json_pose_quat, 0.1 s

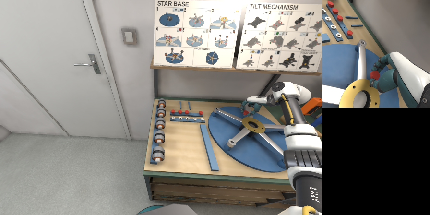R 497 -643 139, 0 0 -100, 98 19 0, 20, tips 15 30 124, 24 64 125, 7 65 125, -10 43 56, -22 42 51. Base. Head -13 35. Camera 138 -26 608, 72 -18 -67, -22 -98 2
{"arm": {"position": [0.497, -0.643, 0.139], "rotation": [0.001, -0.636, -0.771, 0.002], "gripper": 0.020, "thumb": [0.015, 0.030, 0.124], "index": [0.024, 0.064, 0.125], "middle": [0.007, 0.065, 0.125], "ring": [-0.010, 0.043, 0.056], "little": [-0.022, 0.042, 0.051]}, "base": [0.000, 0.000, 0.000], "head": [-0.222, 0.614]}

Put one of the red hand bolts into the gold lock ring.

{"arm": {"position": [0.485, -0.663, 0.129], "rotation": [-0.002, -0.605, -0.796, 0.000], "gripper": 0.005, "thumb": [0.016, 0.043, 0.120], "index": [0.022, 0.058, 0.123], "middle": [0.006, 0.057, 0.122], "little": [-0.021, 0.042, 0.051]}}
